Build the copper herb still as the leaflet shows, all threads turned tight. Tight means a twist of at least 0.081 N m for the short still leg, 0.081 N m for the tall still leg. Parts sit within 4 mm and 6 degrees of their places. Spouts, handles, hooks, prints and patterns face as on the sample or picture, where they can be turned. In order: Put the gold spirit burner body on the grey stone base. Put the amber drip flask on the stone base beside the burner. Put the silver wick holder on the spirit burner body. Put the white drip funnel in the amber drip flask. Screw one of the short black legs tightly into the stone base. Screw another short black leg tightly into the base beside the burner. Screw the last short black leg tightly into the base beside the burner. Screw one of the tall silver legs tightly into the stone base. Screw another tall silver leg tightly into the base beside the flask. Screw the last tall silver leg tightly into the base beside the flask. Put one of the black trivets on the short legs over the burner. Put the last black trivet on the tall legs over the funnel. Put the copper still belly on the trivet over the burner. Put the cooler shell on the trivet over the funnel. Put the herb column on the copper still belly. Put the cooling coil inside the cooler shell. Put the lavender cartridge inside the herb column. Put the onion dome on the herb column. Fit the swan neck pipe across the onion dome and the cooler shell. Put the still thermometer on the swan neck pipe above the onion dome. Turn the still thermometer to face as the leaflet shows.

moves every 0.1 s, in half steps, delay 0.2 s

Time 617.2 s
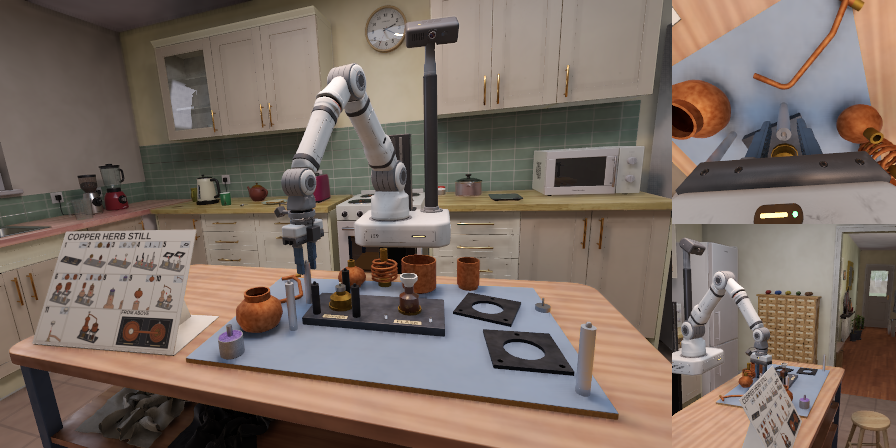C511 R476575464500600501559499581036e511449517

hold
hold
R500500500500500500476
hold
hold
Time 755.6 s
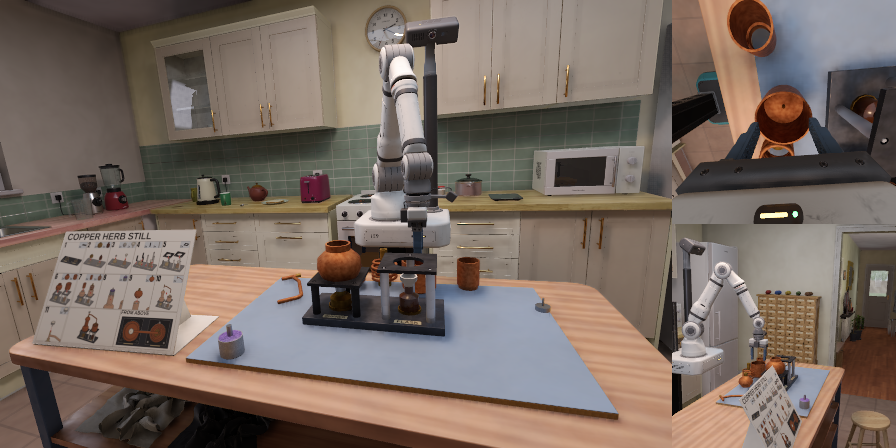C511 R552570474500600500473500404075e550435526

hold
hold
hold
R500516503
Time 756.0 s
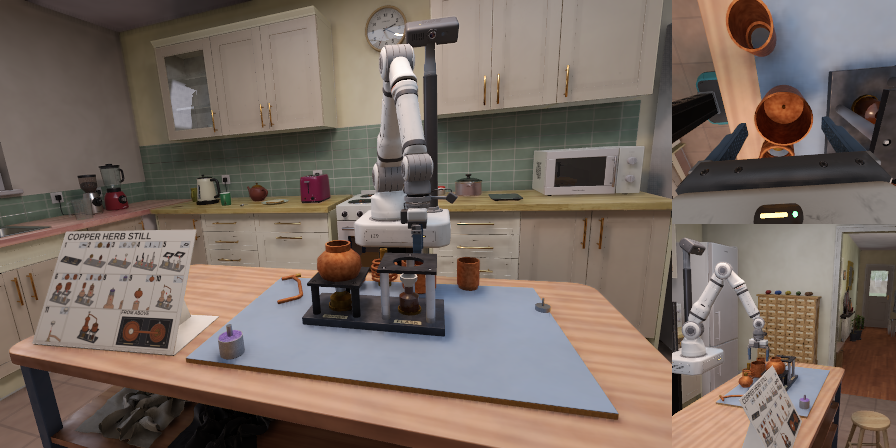C511 R552571474500600500473500404110e550435526

R500534503
R500544500
R500540500
R500528500
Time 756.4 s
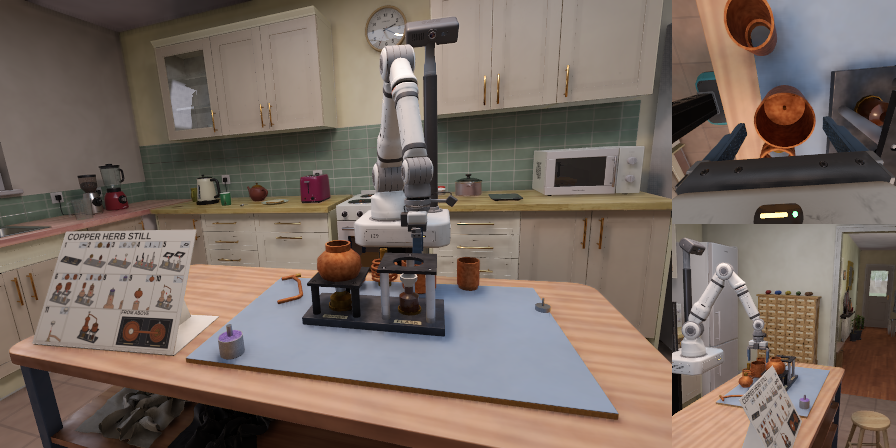C511 R552574475500600500473500404110e550437523

R500516500
R500508500
hold
hold
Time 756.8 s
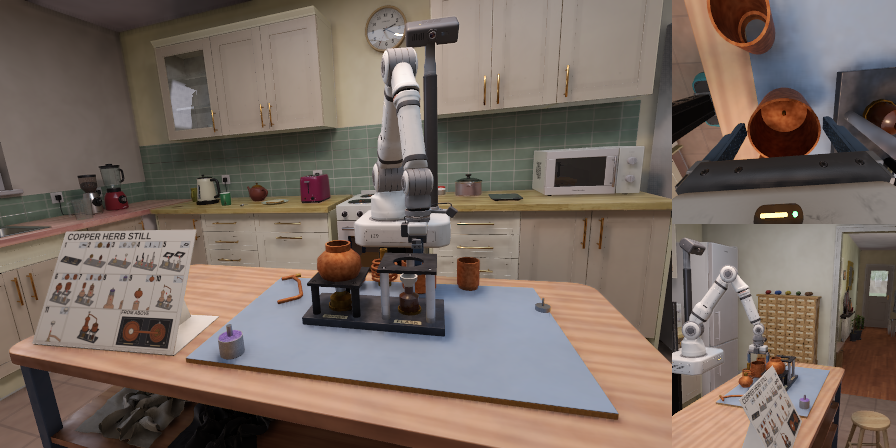C511 R552580474500600500473500404110e550440518

hold
R500498500500500500479
hold
hold
hold
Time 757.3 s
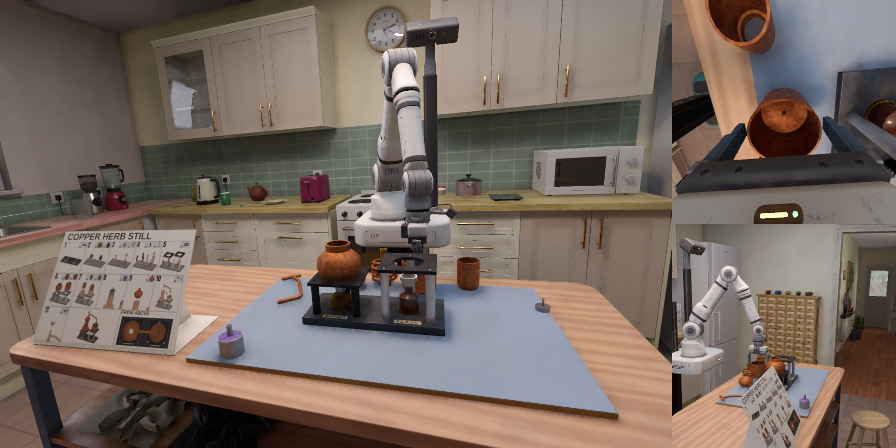C511 R552581474500600500473500404108e550440518

hold
R499500502500500500493
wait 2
R500478500500500500504
R500452500
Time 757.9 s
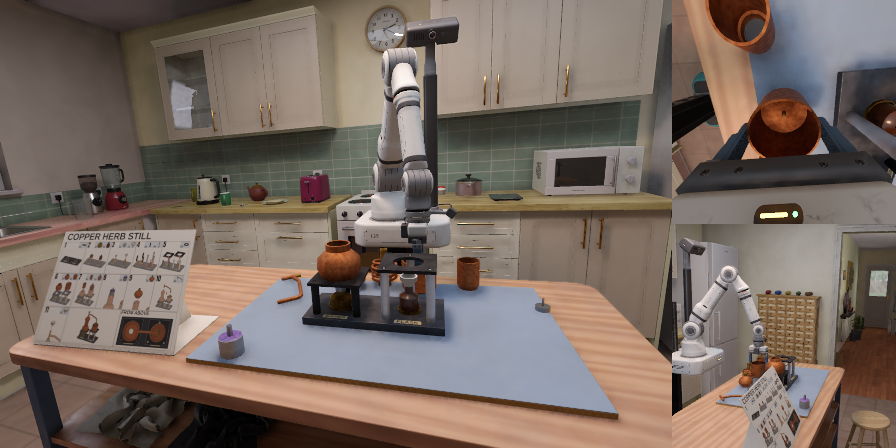C511 R552581474500600500473500404093e550440518

R497418493
R495398487
R490390473
R487396464
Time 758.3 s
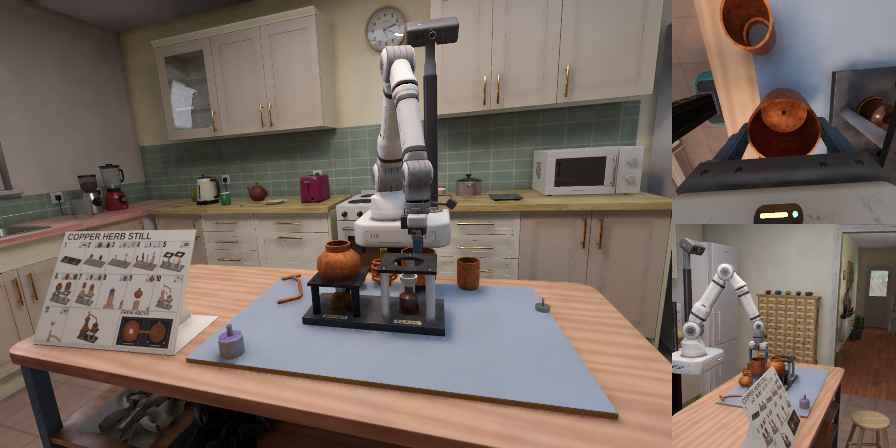C511 R552572474500600500473500404093e550436525

R481406450
R477416439
R473428427
R470440415
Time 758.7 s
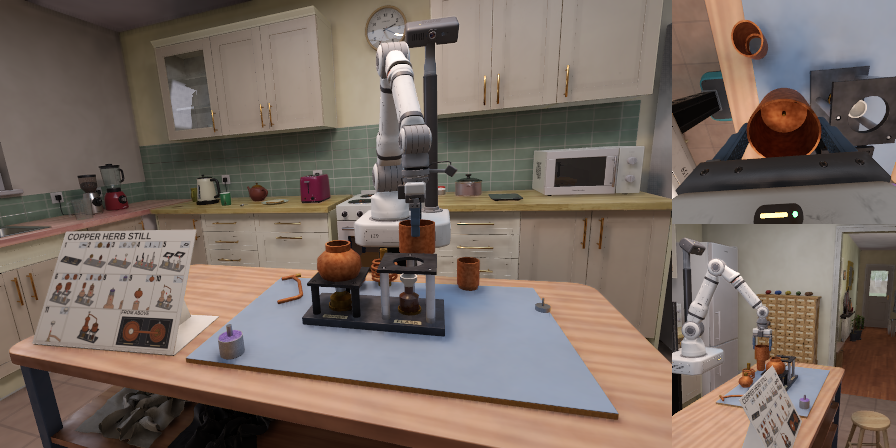C511 R549551467500600500473500404093e548431536

R464452401
R461464396
R464490409
R473518427
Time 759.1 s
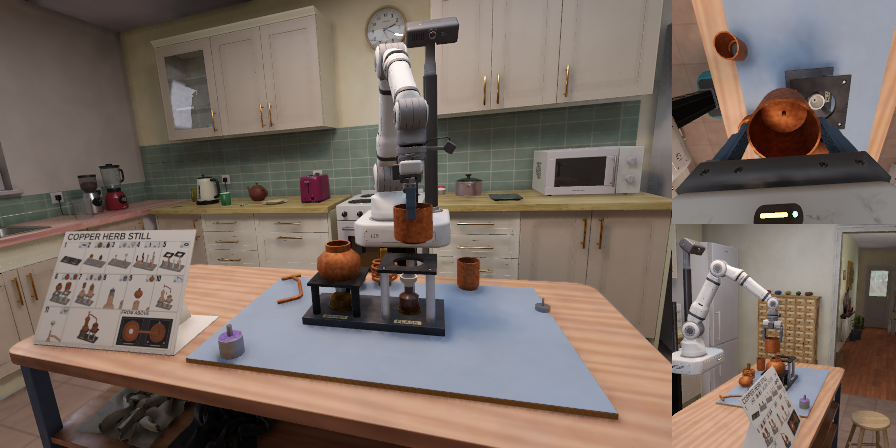C511 R543538450500600501473501404093e546433530

R484534457
R493536483
R498526499
R500514503
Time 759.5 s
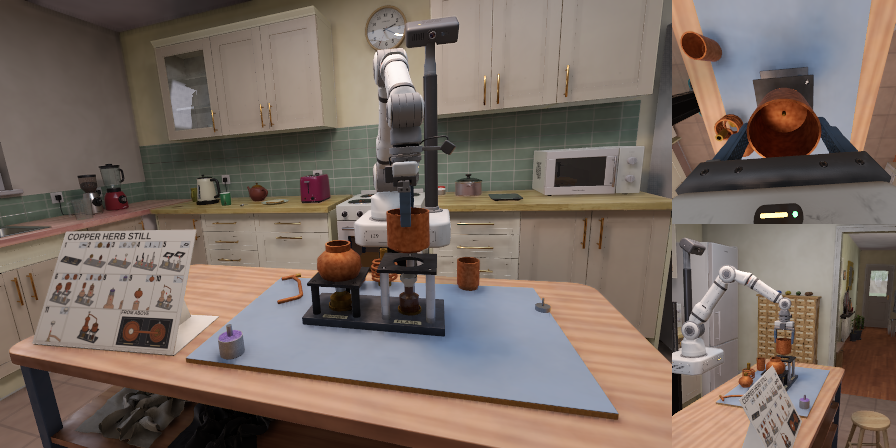C511 R537540434500600501473501404093e543441517

R502504501
hold
hold
hold
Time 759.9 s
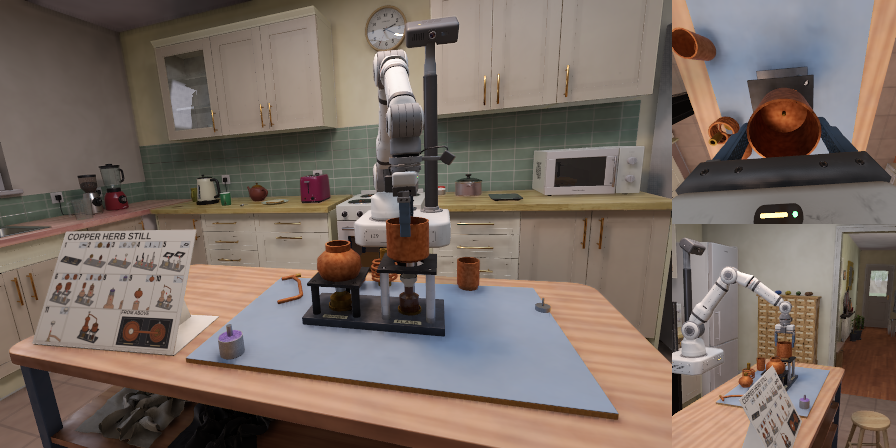C511 R537544434500600500473500404093e543442515

hold
R502502501
R502506501
R502508501
R500506500
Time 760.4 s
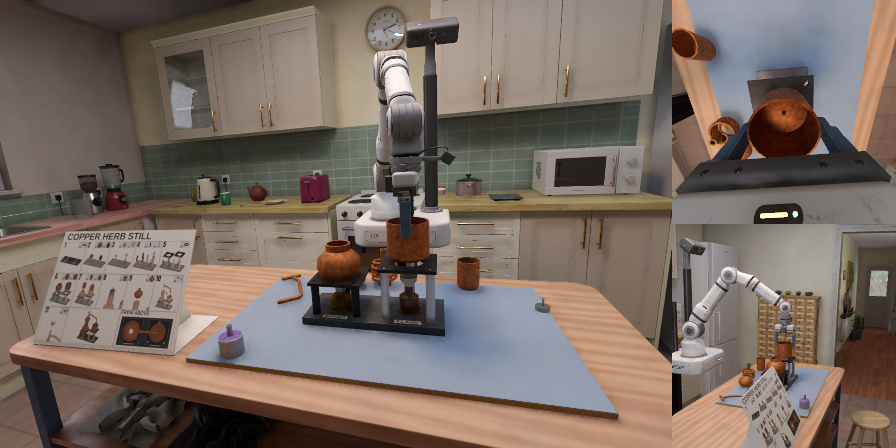C511 R537544434500600500473500404093e543442515

R499506502
R499506502
R500508500
R500506500
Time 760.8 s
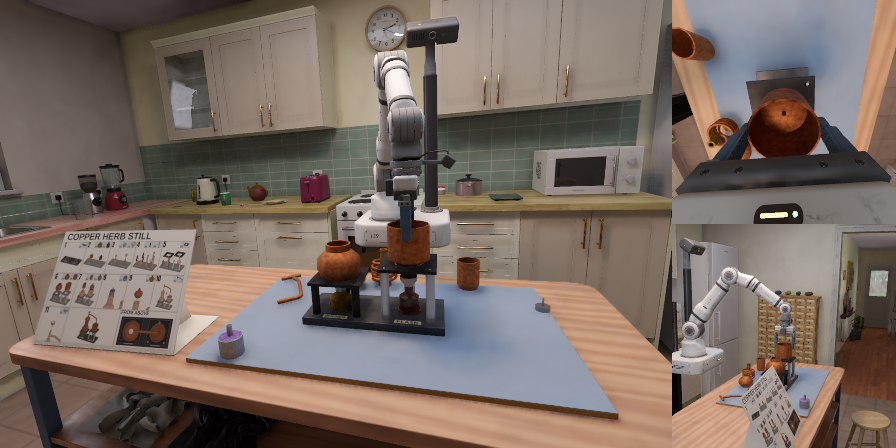C511 R537546434500600500473500404093e543442515

hold
hold
hold
R500500500500500500512
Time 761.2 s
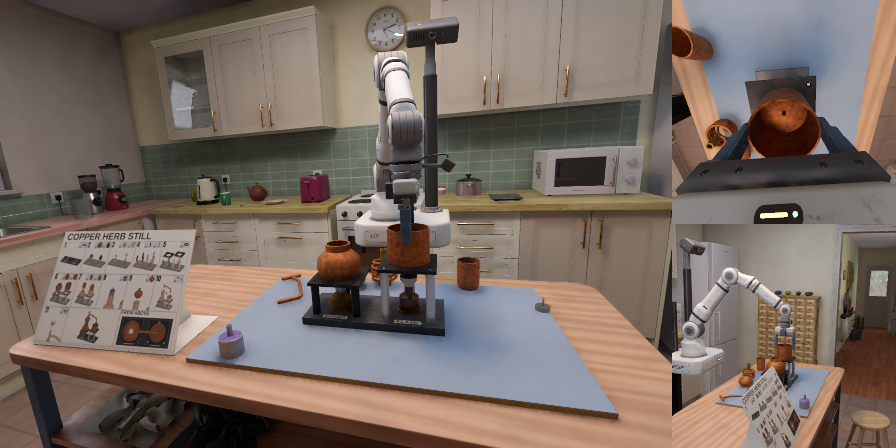C511 R537548434500600500473500404093e543443514

hold
hold
hold
hold
hold
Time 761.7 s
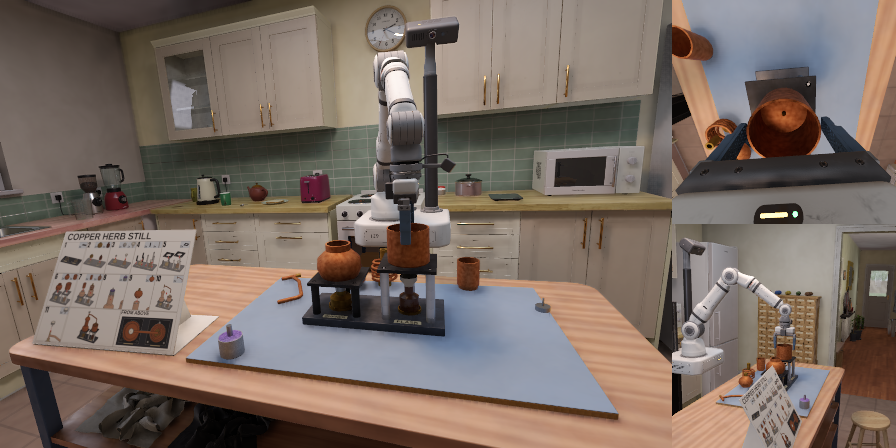C511 R537548434500600500473500404105e543443514

R500496500
R500478500
R502454501
R510432510
R525428520
R553458542
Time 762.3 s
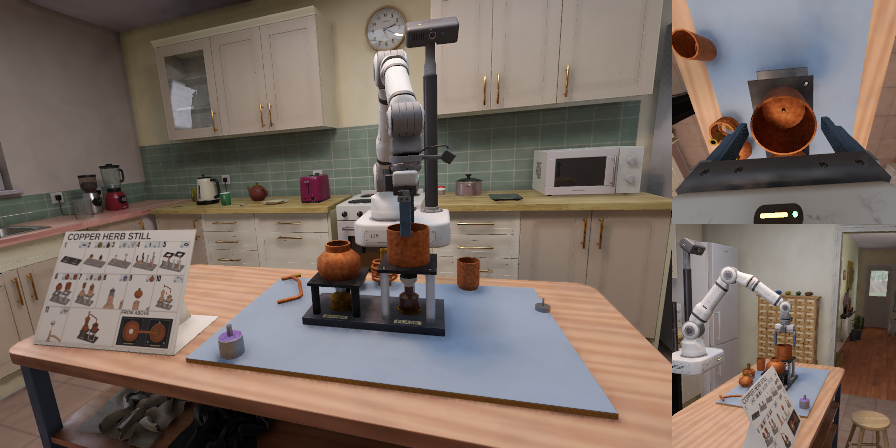C511 R537542434500600500473500404105e543442516

R580496564
R598520579
R605528584
R605532584
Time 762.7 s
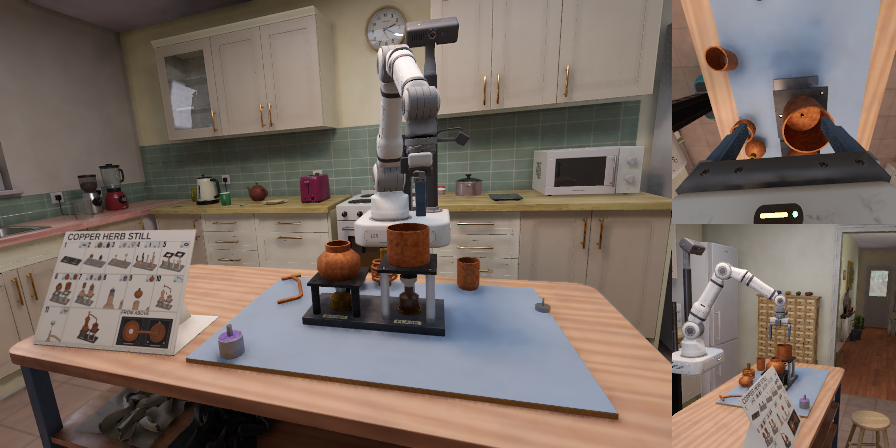C511 R550536444499600500473500404105e548436525

R600536580
R591546572
R580558564
R564574552
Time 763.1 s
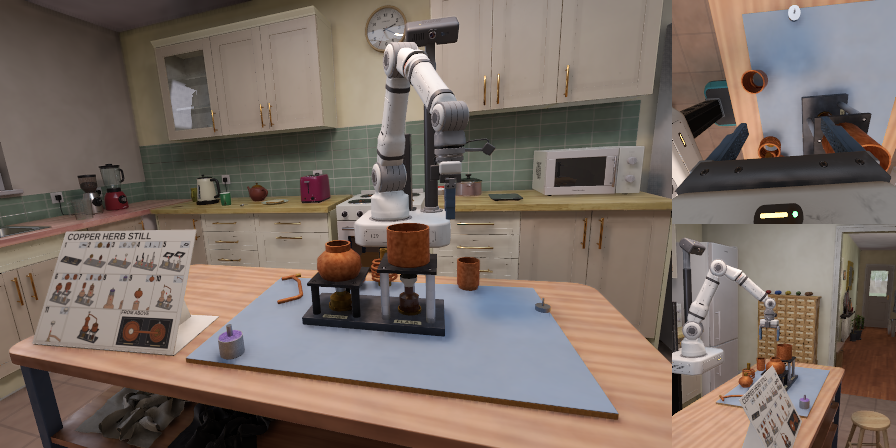C511 R571543461499600500473500404105e555431535

R552586541
R536594528
R523596519
R512578511
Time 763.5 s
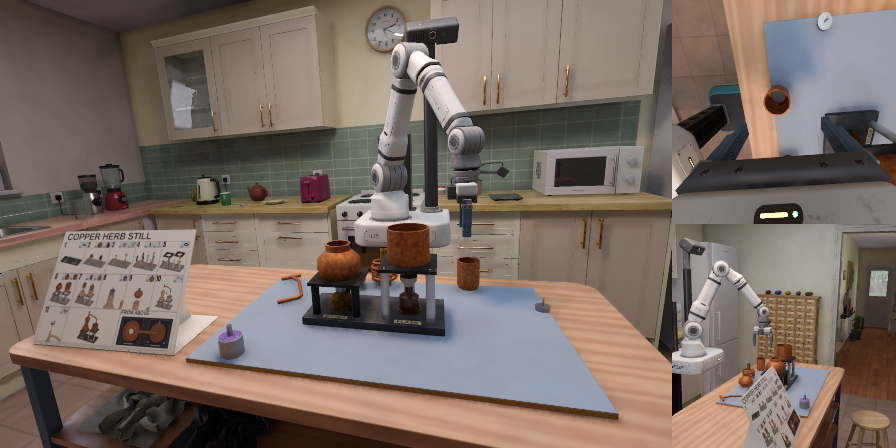C511 R583558471499600500473500404105e561433533

R505554503
R502528501
hold
hold
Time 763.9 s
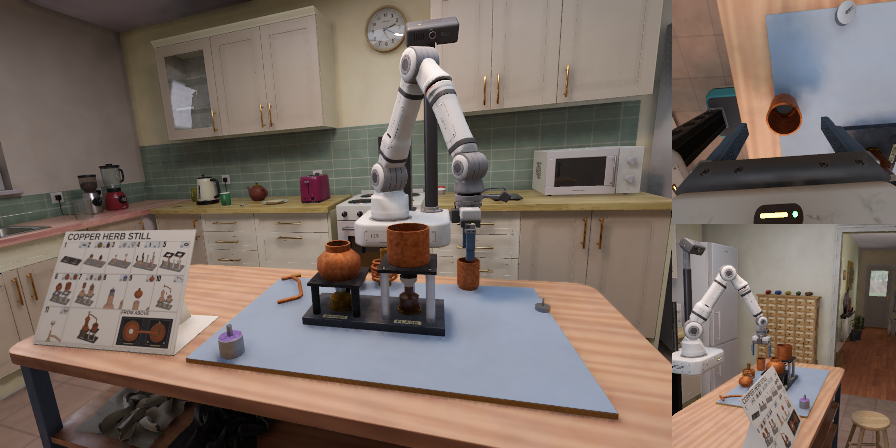C511 R586573473500600500473500404105e566438524

hold
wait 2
R500516500500500500470
R500534500
R500544500
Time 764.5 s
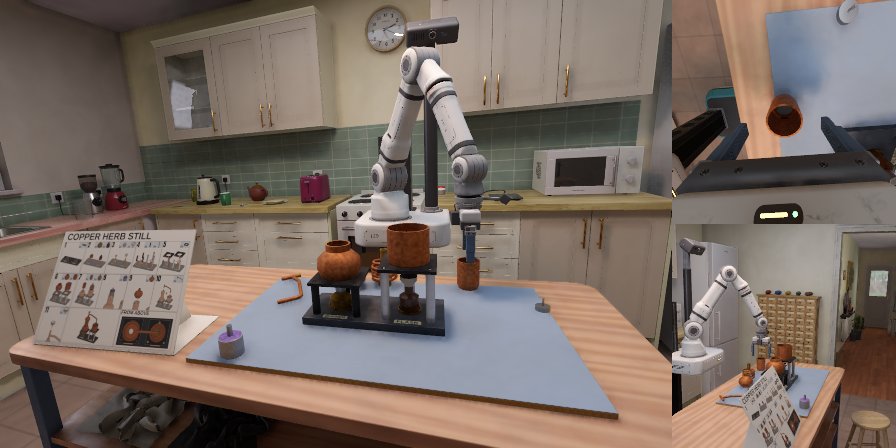C511 R586573473500600500473500404105e567439523

R501540498
R500528500
R500516500
hold
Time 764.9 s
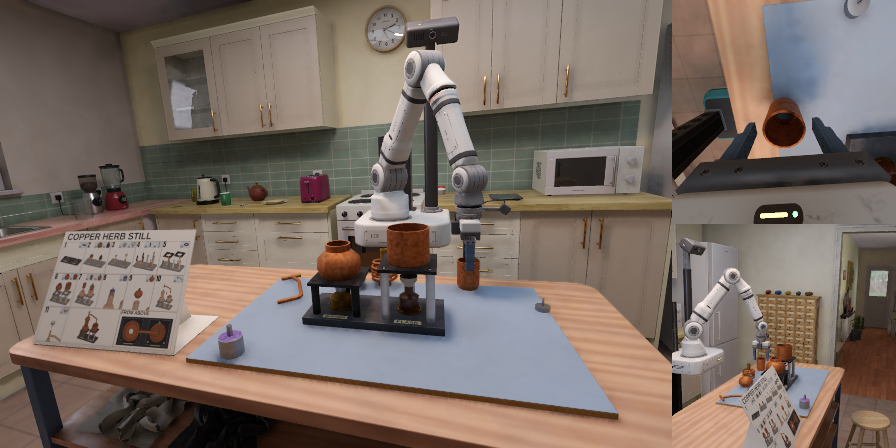C511 R586581473500600500473500404075e569443517

R500502500
R500500500
hold
R500500500500502500475
hold
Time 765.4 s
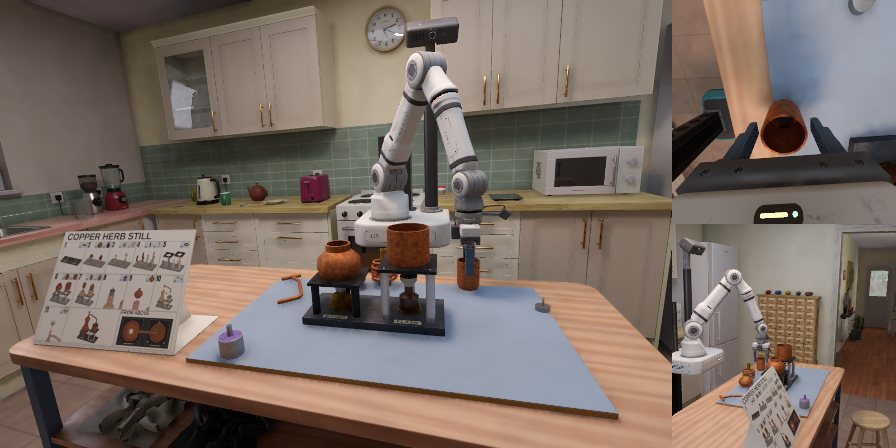C511 R586583473500600500473500404075e569444516

R500500500500500500500
hold
hold
hold
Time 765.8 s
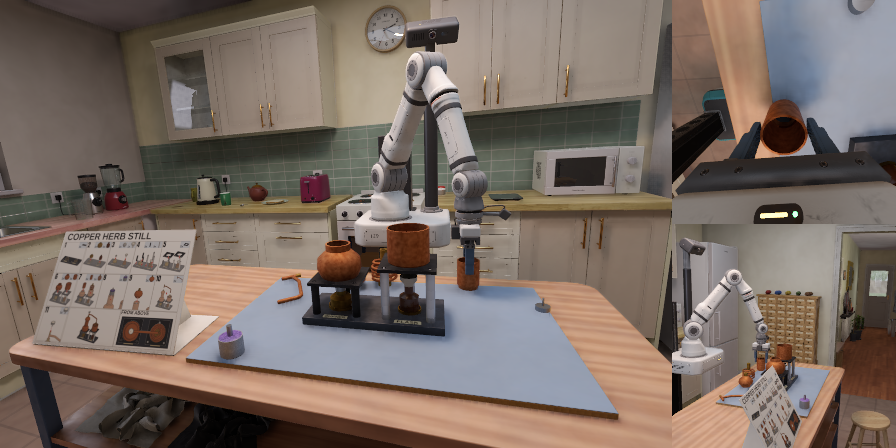C511 R586583473500600500473500404059e569444516

R500498500
hold
R500498500500500500490
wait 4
R497478500
R492456501
R472436502
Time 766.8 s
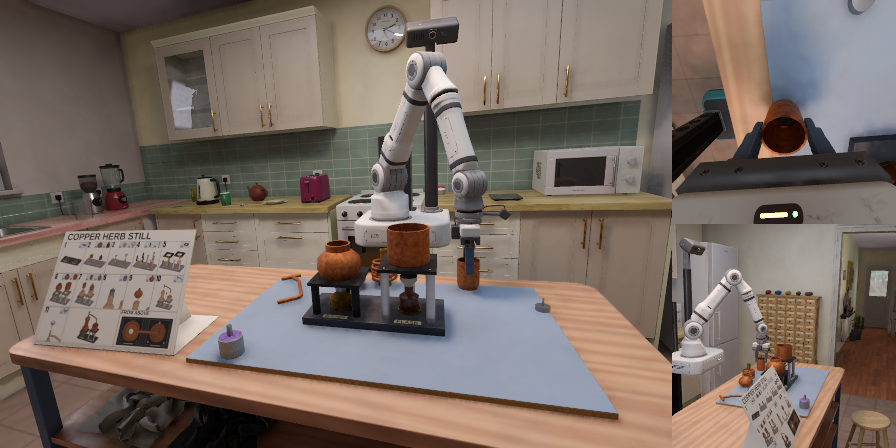C511 R586583473500600500473500404057e569444516

R446428504
R416430502
R396438502
R387444496
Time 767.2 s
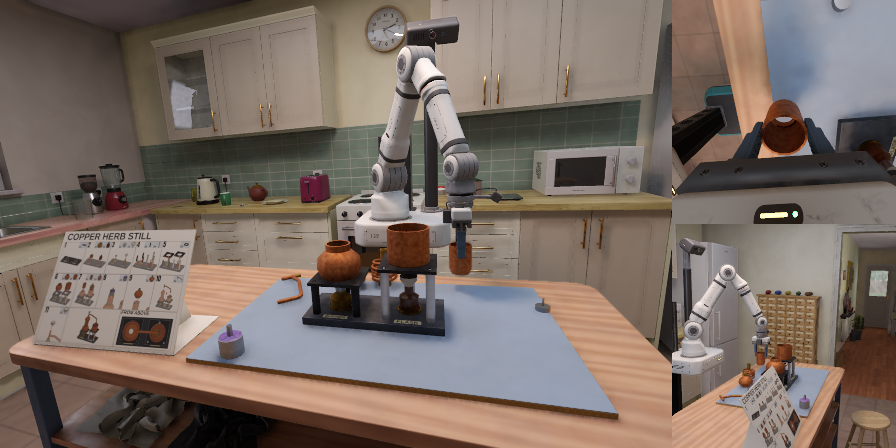C511 R580572473500600500473500404057e564438524

R386444491
R387444486
R389444480
R391444474
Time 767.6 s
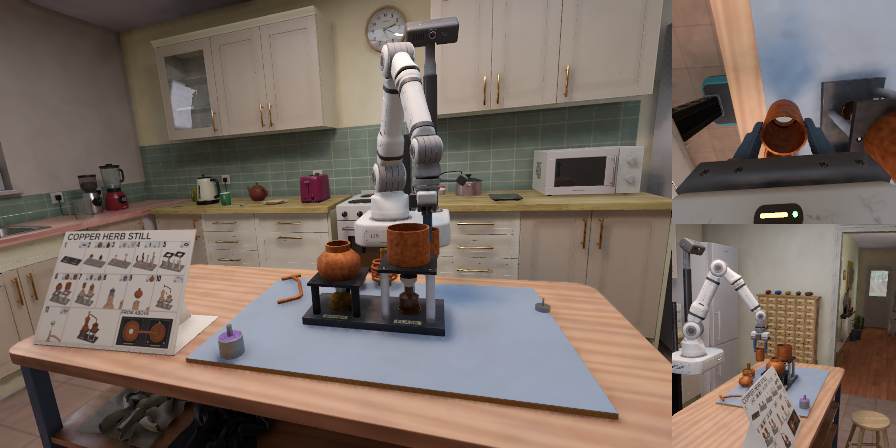C511 R555558472500600500472500404057e552432533

R393444468
R394444462
R398444457
R400444451
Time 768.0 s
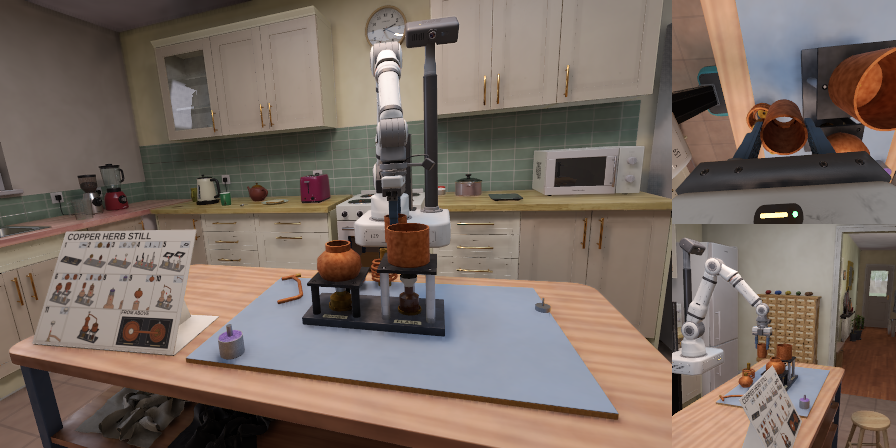C511 R536548467500600500472500404057e544430538

R400444447
R402444441
R406448439
R423474446
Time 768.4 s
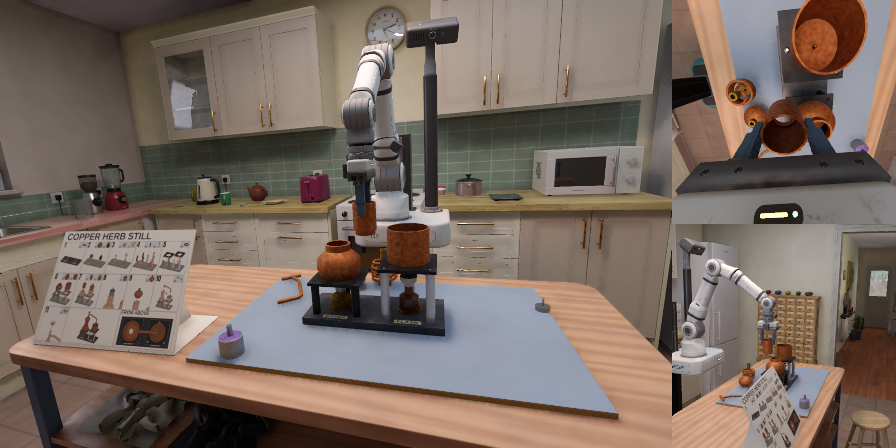C511 R513535456500600501472501404057e537432535

R443502460
R470526476
R490532490
R498526499
